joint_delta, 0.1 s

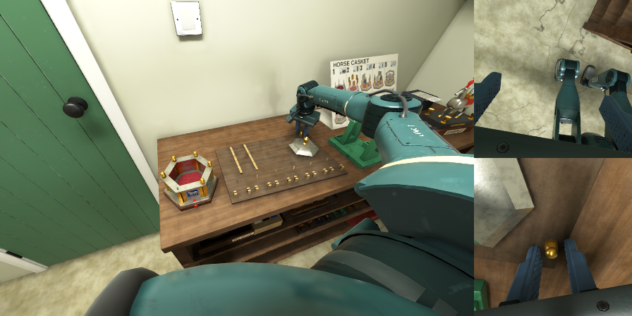R joints 79 58 -92 46 -101 72 -115, 524 -616 27, 7 -25 -96, 96 28 0, 26. L joints -7 130 21 133 127 -72 47, 304 263 233, 1 0 -100, 0 -100 0, 110. Torso joints 367. Base. Head -29 43. Camera 101 -41 479, 63 -36 -69, -49 -87 0

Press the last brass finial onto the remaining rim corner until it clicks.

R500501500502500499495474 B500500500
